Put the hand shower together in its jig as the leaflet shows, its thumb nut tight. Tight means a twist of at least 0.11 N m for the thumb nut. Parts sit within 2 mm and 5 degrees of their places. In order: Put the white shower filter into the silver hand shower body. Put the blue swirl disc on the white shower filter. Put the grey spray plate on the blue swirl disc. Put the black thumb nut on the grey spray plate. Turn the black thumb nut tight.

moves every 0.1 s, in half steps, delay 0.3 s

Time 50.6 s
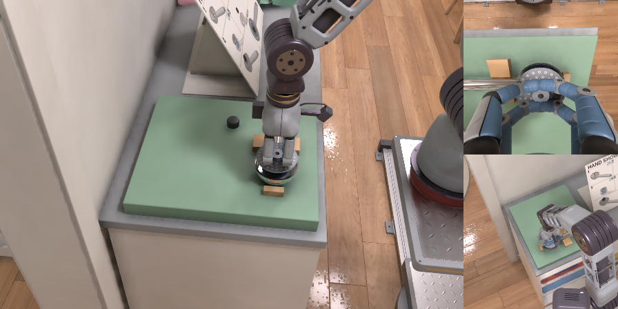C545 R522673419500600500490500401000t518493630i518504631m482504631r482496631e586540422

R500512500
R500512500
R500512500
R502512499
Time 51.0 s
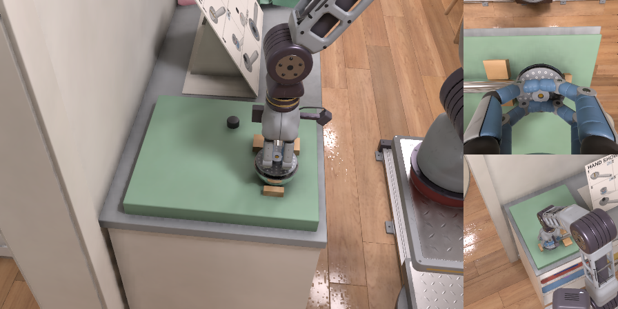C545 R522676419500600500490500401000t518493630i518504631m482504631r482496631e584540422

R500512500
R500510500
R500500500t500507496i500490493m500490493r500510493
Ri500489493m500489493r500511493
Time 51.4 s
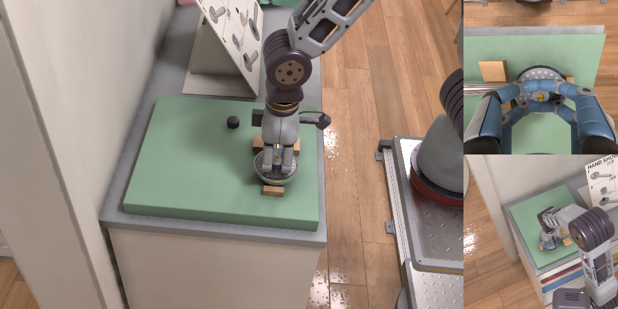C545 R523678419500600500490500401000t518493630i518504631m482504631r482496631e582541421

hold
hold
hold
hold
hold
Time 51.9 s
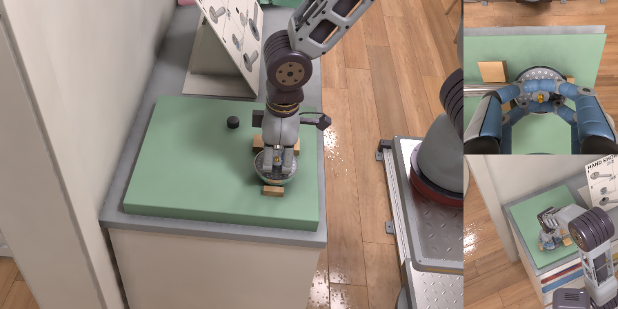C545 R523678419500600500490500401000t518493630i518504631m482504631r482496631e582541421

Rt500504497i500493495m500493495r500506495
Rt500496499i500504498m500504498r500496498
Rt500490501i500512500m500512500r500487500
Rt500489502i500514501m500514501r500486501
Rt501492500i500513501m500512501r500488501
Rt500495500i500506500
Rt500498500i500502500m500502500r500498500
hold
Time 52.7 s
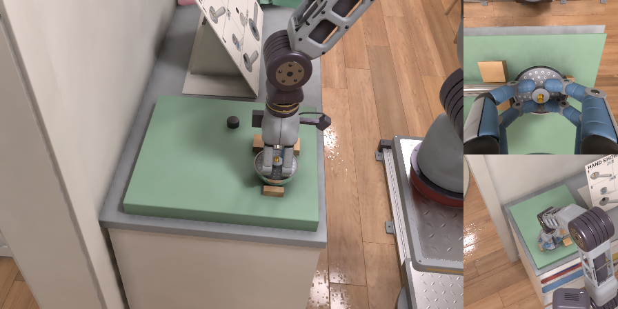C545 R523678419500600500490500401015t518484631i518515631m482515631r482485630e582541421

R500488500t500501500
R500474500i500499500
R496458505
R493452512
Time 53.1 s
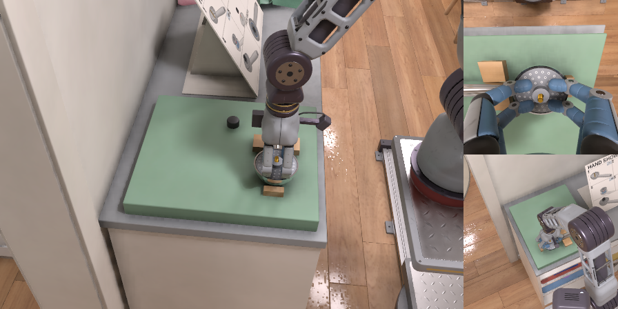C545 R523678419500600500490500401022t518481631i518519631m482519631r482481630e582541421

R482458534
R467470559
R453486583
R448496594
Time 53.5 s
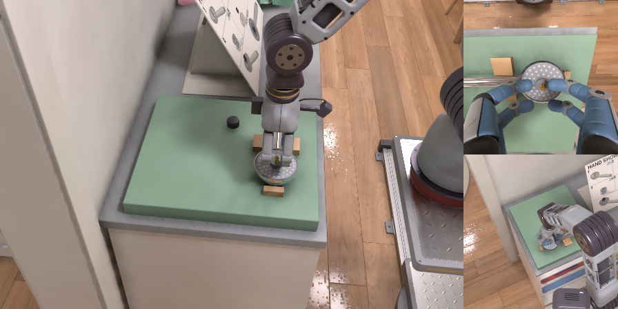C545 R521668421500600500490500401021t518482631i518518630m482519631r482481630e588539423

R444508599
R446516598
R451528587
R460536573
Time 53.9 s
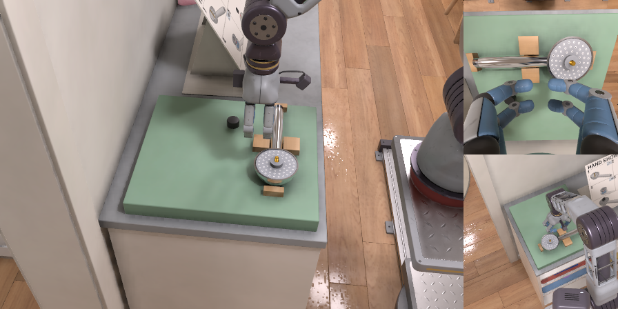C545 R511667439500600499490499401021t518482631i518518630m482519631r482481630e581541429

R472536551
R483530531
R492518513
hold
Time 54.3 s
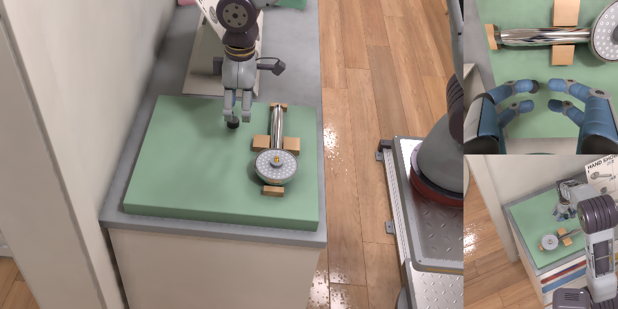C545 R503673454500600499490499401021t518482631i518518630m482518631r482481630e570547436

hold
hold
R498512501
R497524502
R497534502
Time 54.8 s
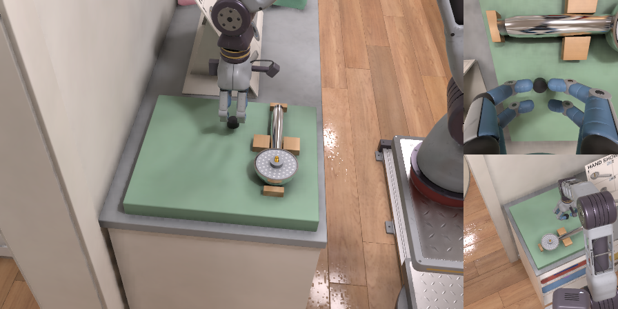C545 R502676456500600500490500401021t518482631i518518630m482518631r482481630e568548437

R498534501
R500530500
R500520500
R500510500
